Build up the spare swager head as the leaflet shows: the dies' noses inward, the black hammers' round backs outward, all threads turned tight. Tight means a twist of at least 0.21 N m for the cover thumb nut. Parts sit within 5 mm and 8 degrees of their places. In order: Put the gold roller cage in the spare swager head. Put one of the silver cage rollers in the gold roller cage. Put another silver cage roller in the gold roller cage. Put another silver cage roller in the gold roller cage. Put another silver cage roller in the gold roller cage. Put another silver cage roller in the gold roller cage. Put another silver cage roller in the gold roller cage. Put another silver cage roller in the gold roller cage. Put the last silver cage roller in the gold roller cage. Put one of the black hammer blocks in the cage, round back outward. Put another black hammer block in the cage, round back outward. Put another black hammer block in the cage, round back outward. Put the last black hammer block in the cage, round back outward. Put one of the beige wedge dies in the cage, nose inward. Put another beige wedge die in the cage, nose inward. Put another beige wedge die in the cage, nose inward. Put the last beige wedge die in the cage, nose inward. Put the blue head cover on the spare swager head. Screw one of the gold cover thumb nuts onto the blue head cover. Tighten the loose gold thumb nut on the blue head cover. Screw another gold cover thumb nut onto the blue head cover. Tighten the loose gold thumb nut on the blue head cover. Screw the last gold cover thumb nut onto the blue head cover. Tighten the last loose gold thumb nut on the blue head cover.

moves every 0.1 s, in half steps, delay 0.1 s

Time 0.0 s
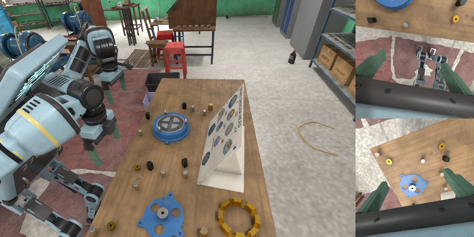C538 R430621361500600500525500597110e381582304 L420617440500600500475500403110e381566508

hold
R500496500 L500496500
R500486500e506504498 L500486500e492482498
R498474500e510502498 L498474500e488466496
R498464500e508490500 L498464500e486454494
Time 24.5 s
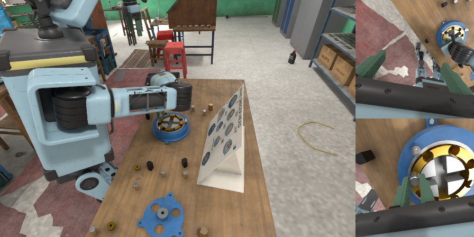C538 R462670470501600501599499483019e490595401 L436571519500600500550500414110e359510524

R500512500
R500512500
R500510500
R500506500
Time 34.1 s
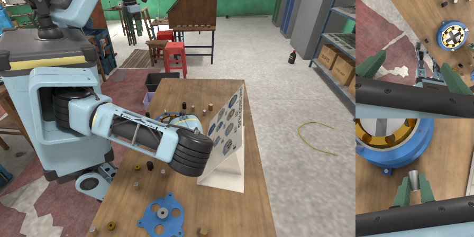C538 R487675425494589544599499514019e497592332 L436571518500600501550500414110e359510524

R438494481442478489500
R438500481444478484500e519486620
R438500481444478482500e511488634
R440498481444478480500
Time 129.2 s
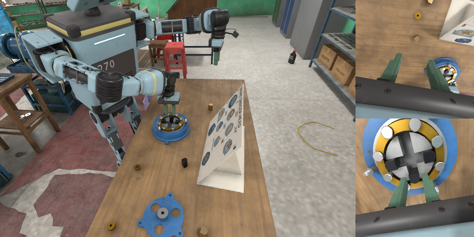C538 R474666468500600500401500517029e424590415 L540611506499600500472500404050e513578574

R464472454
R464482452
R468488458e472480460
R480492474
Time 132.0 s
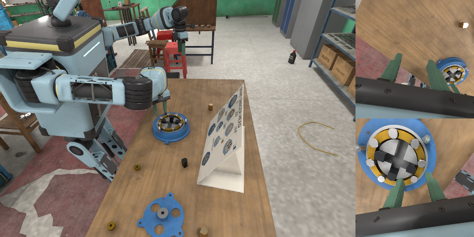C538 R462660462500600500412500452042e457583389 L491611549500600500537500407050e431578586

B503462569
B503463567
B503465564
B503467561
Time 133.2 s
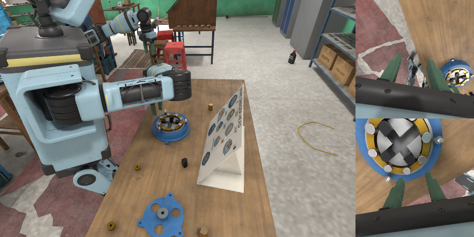C538 R458660465500600500446500416042e490583399 L443611555500600500577500436050e371578558

B501491517
B500494510
hold
hold
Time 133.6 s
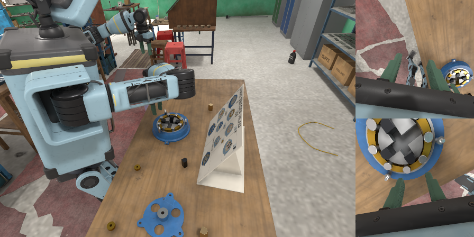C538 R458660466500600500450500414042e493583401 L439611555500600500580500440050e365578553

hold
hold
hold
hold
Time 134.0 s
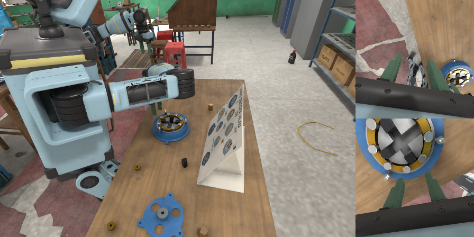C538 R458660466500600500450500414042e493583401 L438612555500600499580500439050e365578553

R510502478500490500500
R522502454500480500500
R537504424500470500500
R547506402500464500500
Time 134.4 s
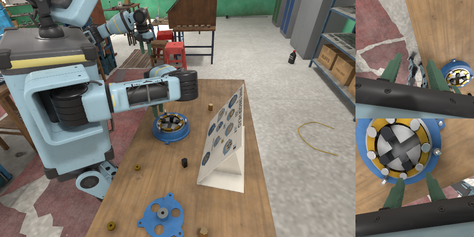C538 R461660459500600500459500409042e495582397 L438612555500600499580500439050e365578553

R551506392500460500500
R551506392500460500500e527480392
R551506394498462500500e519476392
R551506394498462500500e509480388
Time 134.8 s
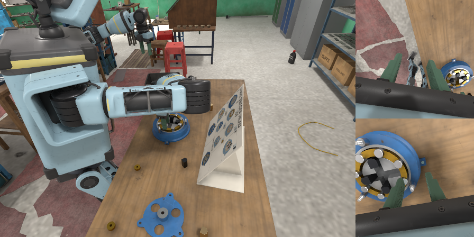C538 R472661436500600501487501401042e502579374 L439612555500600499580500439050e365578553

R551506394500460500500e499484384
R551506392500460500500e491484382
R551508392498462500500e483486384
R551512396498462498500e475490390
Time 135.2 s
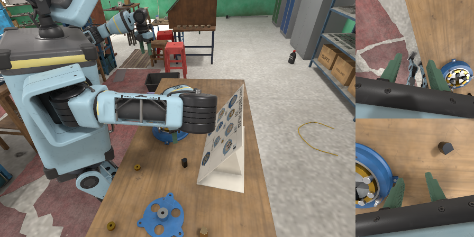C538 R483663412500600501517501401042e503575348 L439612555500600499580500439050e365578553

R541524412500460500500
R531538434500460500500
R518542464498468500500e486528470
R506536488498478500500
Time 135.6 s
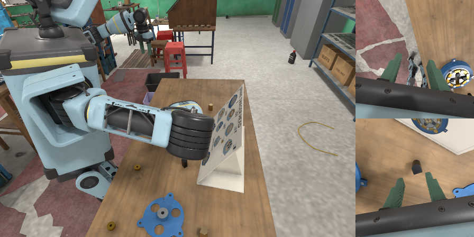C538 R491669395500600501544501410042e497575329 L438611555500600500580500439050e365578553

R500522500500488500500
hold
R500500500
hold
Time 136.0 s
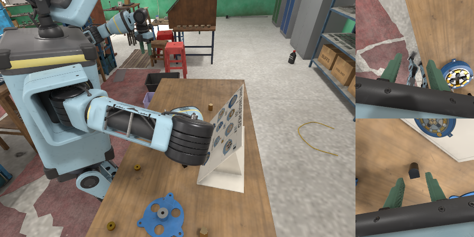C538 R491673394500600500551500414042e497579328 L439612555500600499580500439050e365578553

R500504500
R500524502
R500542502
R500536500498500498500
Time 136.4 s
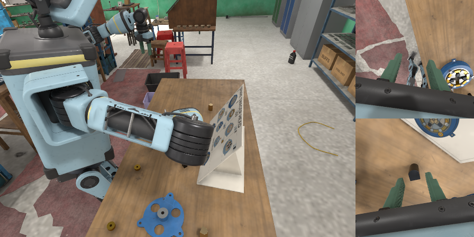C538 R491676394499600500551500414042e497580329 L438611555500600500580500439050e365578553

R500518500
R500506502
hold
hold
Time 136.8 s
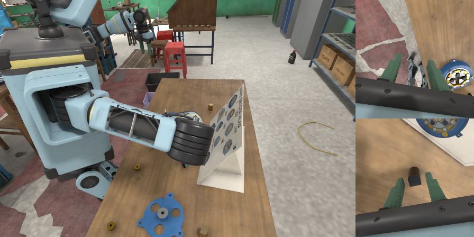C538 R491680394500600499551499414042e497583331 L438611555500600500580500439050e365578553

R500500500502500500460
R500500500500500500460
R500500498500500500460
hold
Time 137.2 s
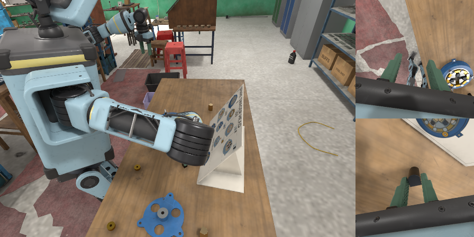C538 R491680394500600500551499414021e497583331 L438611555500600500580500439050e365578553

hold
hold
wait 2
R500482500
R500464500
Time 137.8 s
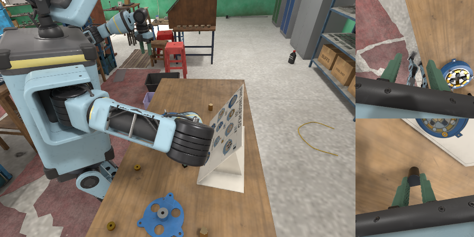C538 R491680394500600500551500414021e497583331 L439611555500600499580500439050e365578553

R500456500
R500456500
R500454500e498476490
R500454500e498476492
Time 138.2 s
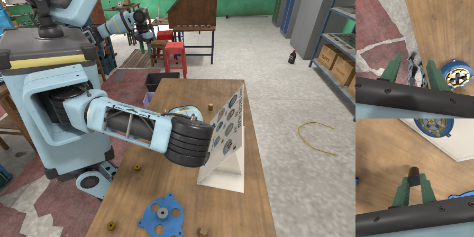C538 R491670394501600500551500414021e496579328 L438611555500600500580500439050e365578553

R500456500500498500500e496480490
R500456502500488500500e496480494
R496462512498464500500e504480506
R492468524498438500500e510482520
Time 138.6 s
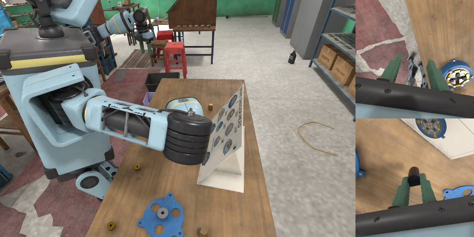C538 R491661395501600500557500418021e496574325 L438611555500600500580500439050e365578553

R490478534500426500500e514484532
R488486538500426500500e514486540
R486492540500426502500e516490546
R486494542500424500500e514490548
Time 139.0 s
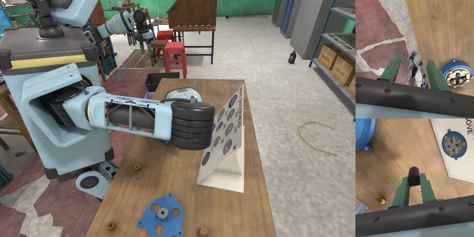C538 R489656402500600500591499459021e498571332 L439611555500600500580500439050e365578553

R486498542500426500500e514494550
R488496544502426500500e510492548
R486500542500424502500e510494550
R486498542500424500500e508494550
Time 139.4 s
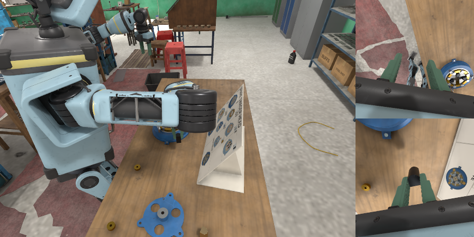C538 R486656412500600500599500515021e501569343 L438612555500600499580500439050e365578553

R486500540500426500500e506494550
R486500540500426500500
R486498542500424500500
R484500542500424500500
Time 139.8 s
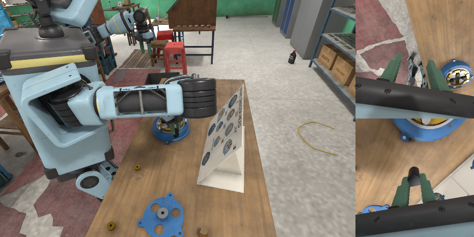C538 R483656421500600500575500566021e503567354 L439611555500600500580500439050e365578553

R486498542502424500500
R486498542502426500500e498492548
R486500542500426500500
R486500542500426500500
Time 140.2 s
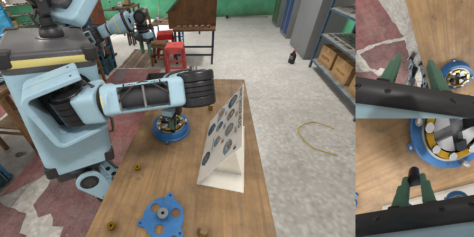C538 R480656430500600500528499596021e503567364 L439611555500600500580500439050e365578553

R486498542500424500500
R488498540500424500500
R486500540500426500500
R486502542500426500500e490498546
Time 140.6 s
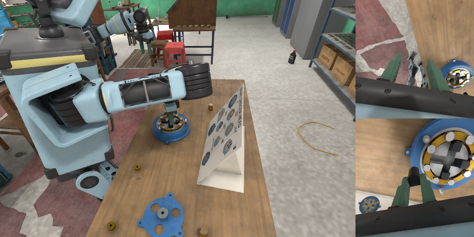C538 R477656439500600500471500596021e502567374 L439611555500600500580500439050e365578553

R486504542500424500500e490498546
R486506542500424500500
R486512538500426500500
R488518534500426500500
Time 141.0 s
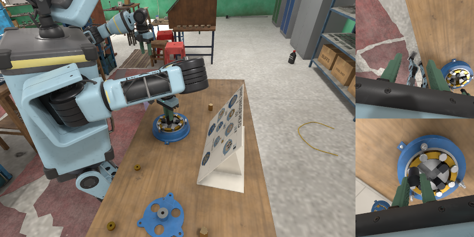C538 R475657448500600500424500565021e500568384 L439612555500600499580500439050e365578553

R492528524502426500500
R496536512502432500500
R500532504500458500500
R500520500500486500500
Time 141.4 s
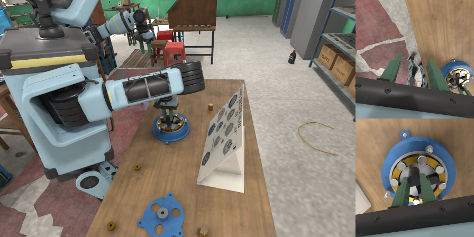C538 R473664453500600500402500520021e499572390 L438611555500600500580500439050e365578553

R500508500
R500502500
hold
hold
R500502500500498500500
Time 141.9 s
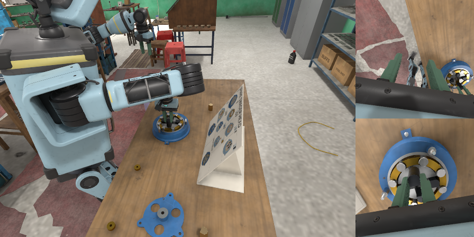C538 R473666453500600500402500517021e498574390 L439611555500600500580500439050e365578553

R500506500
R498510500
R498510500
R500510500
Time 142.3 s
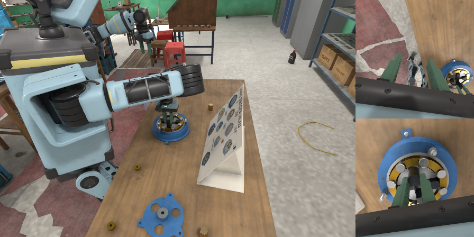C538 R473668453500600501401500516021e498575390 L439611555500600500580500439050e365578553

R500510500
R500512500
R500510500
R500510500
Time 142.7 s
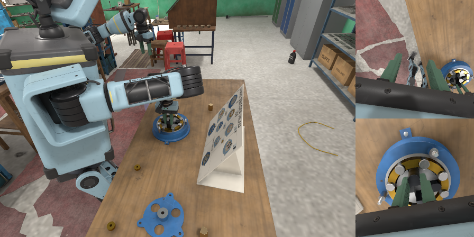C538 R473670453500600500401500516021e498577391 L439611555500600500580500439050e365578553

R500510500
R500510500
R500510500e496500508
R500510500
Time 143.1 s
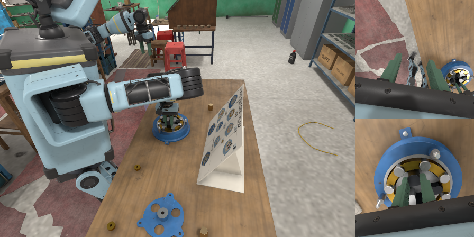C538 R473673453500600500401500516021e498578391 L439611555500600500580500439050e365578553

R500508500
R498508500
R500506500500500500510
R500502500500500500508
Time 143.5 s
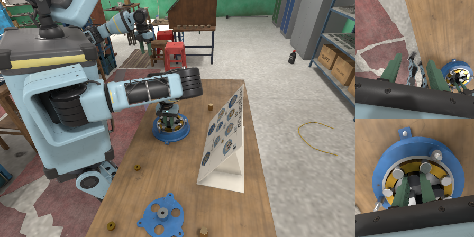C538 R473675453500600500401500516021e497579392 L439612555500600499580500439050e365578553

hold
hold
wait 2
R500476500
R502452492498506500500
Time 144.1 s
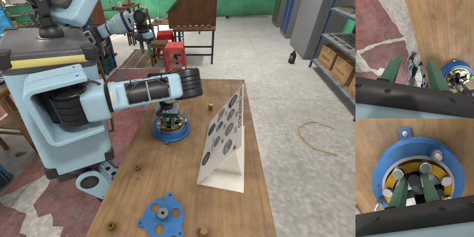C538 R473675453500600500401500516029e497579392 L439611555500600499580500439050e365578553

R512446458498520500500
R521456418500536500513
R529474392500542500500
R533492384500544500500
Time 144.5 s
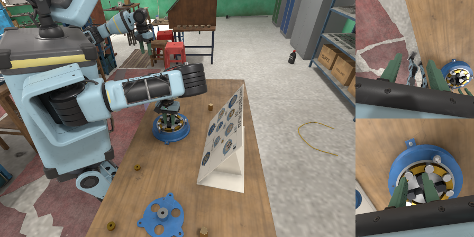C538 R475664444500600500405500531032e501571382 L438612555500600499580500439050e365578553

R533500382500544500500e511488382
R531500382498544500500e501494376
R531500382498544500500e489514360
R531502380500544500500e475524352
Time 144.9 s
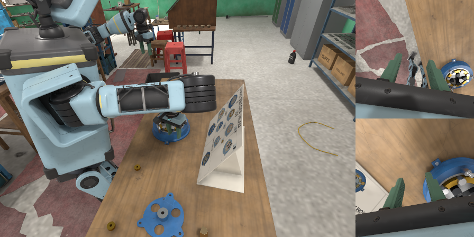C538 R482663418500600500420500560042e503569356 L439612555500600499580500439050e365578553

R531502380500544500500e459526352
R531500382498544500500e447520360
R531500382498544500500e433514369
R531502382500544500500e419516375
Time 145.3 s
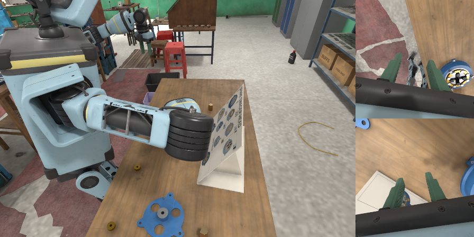C538 R488663392500600500444500583042e495574324 L439611555500600500580500439050e365578553

R533500382500544500500
R531500380498544500500
R531498382498544500500
R531500382500542500500
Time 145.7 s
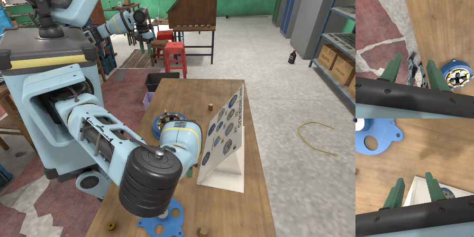C538 R495663366500600500475499597042e476576299 L438611555500600499580500439050e365578553

R531502380500544500500
R531500382498544500500
R531502382498544500500e432508467
R531506386500544500500e442508475
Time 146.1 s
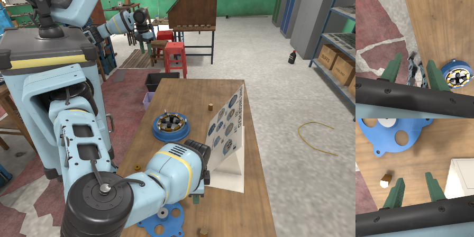C538 R501663340500600500508500600042e457576286 L438611555500600499580500439050e365578553

R525520406500542500500e466506486
R519532428498542498500
R512538460498534498500
R506534488500524500500
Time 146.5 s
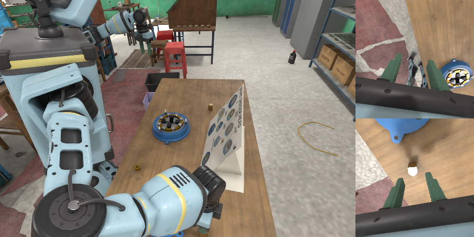C538 R506668319500600500540500592042e449578283 L438612555500600499580500439050e365578553

R500522500500512500500
hold
hold
R500500500500500500500
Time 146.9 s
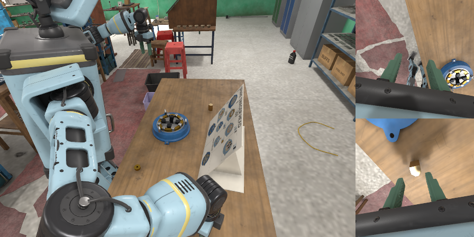C538 R507672317500600500550500587042e451578284 L439611555500600500580500439050e365578553

R500502502
R494510508
R488522516
R492532512
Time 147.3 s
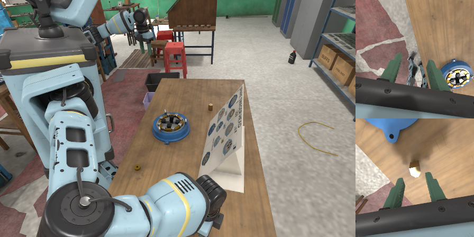C538 R507673318500600500550500587042e451578284 L439611555500600500580500439050e365578553

R498536504e528490514
R500524500e522492510
R500510500
hold
